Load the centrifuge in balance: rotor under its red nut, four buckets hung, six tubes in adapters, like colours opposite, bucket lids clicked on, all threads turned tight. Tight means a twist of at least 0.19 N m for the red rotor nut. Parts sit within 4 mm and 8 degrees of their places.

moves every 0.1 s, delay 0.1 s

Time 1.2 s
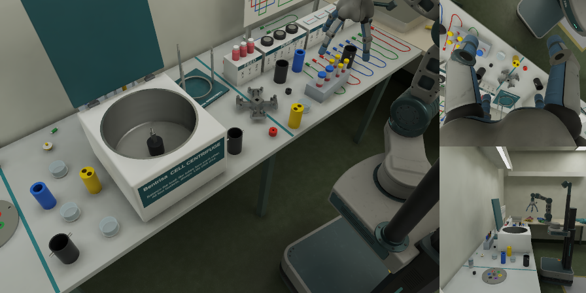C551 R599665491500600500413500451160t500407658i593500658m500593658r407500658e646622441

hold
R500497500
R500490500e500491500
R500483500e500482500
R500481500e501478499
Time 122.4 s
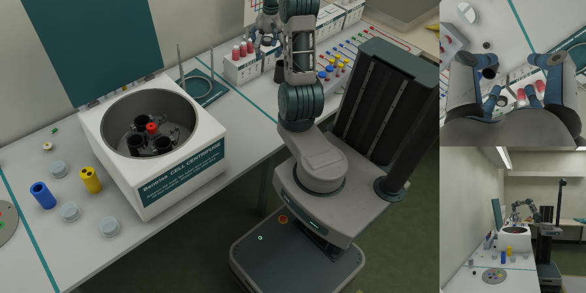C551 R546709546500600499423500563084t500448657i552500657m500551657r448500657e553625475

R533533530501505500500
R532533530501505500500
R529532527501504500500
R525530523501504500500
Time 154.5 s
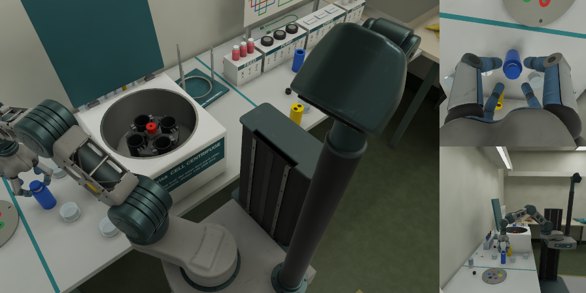C551 R350731402500600500499500600062t500459657i542500657m500541658r459500657e408636372

R500505500t500502500i497500500m500496499r504500499
R500505500t500507498i489500497m500489497r511500497
R500506499t500498501i502500501m500504501r496500501
R500505500
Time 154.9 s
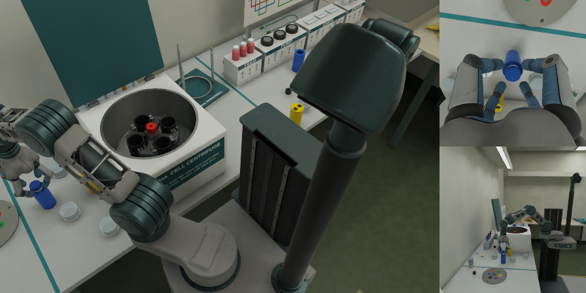C551 R350733402500600500499500600051t500463657i536500656m500534656r466500656e408637373

R500505500
R500505500i503500501
R500505500
R500505500
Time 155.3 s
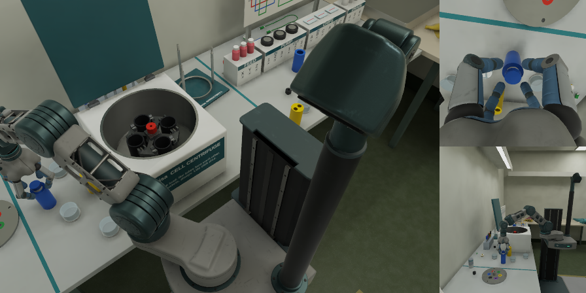C551 R350735402500600500499500600058t500461658i538500657m500538657r462500657e407638373

R500505500
R500505500
R500505500
R501505500
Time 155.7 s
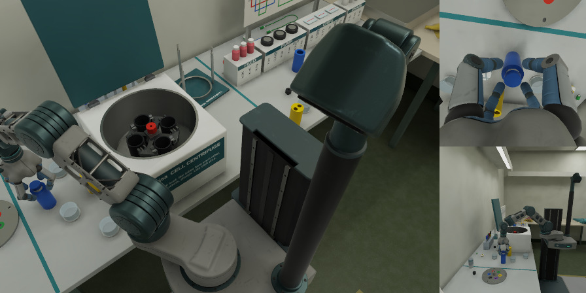C551 R350737402500600500499500600058t500461658i539500657m500538657r461500657e407639373

R501505500
R500504500t500505500i495500500m500495500r505500500
hold
Rt500506500i495500500m500495500r505500500
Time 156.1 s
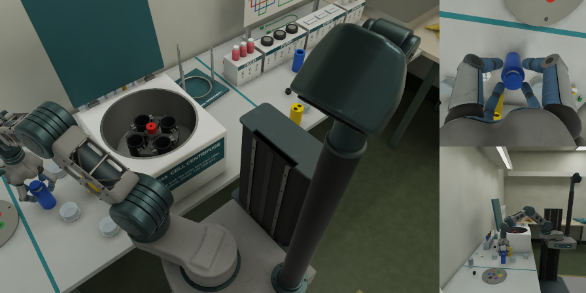C551 R350740402500600500499500600057t500462658i538500657m500538658r462500657e406640374

Rt500506500i495500500m500495500r505500500
Rt500502500i498500500m500498500r502500500
Rt500504498i493500498m500493498r507500498
Rt500510496i485500494m500485494r514500494
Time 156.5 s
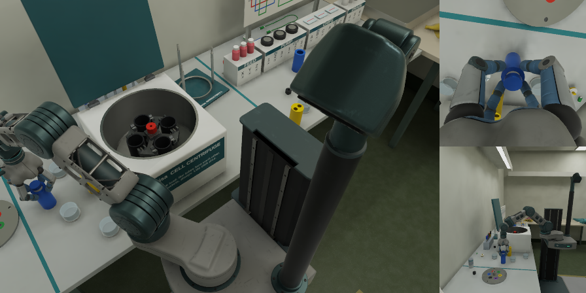C551 R350740402500600500499500600045t500468658i533500658m500533658r468500657e406640374

Rt500514494i478500491m500478491r521500491
Rt500514494i479500490m500479490
R500493500r520500491
R500481500m500479491
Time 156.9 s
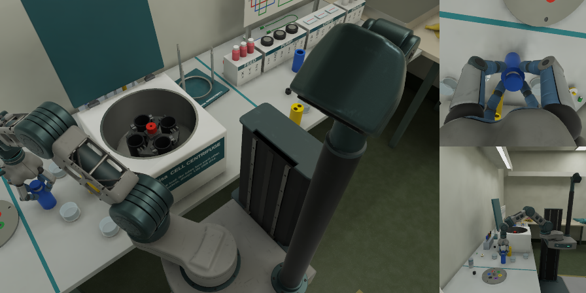C551 R350740402500600500499500600041t500470657i530500657m500530657r470500657e406640374

R505469502
R514463505500501500500
R521460509
R526458511500501500500
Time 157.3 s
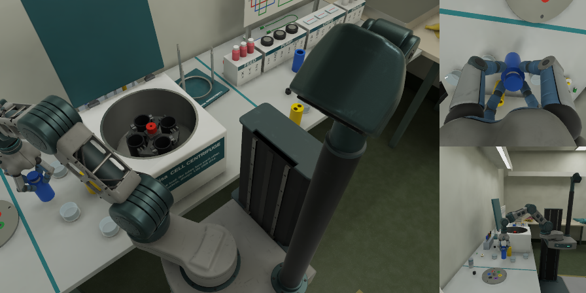C551 R353727404500600500500500600041t500470656i530500657m500530657r470500656e411634372

R528457512500501499500
R530456512500502499500
R529456512
R529456512
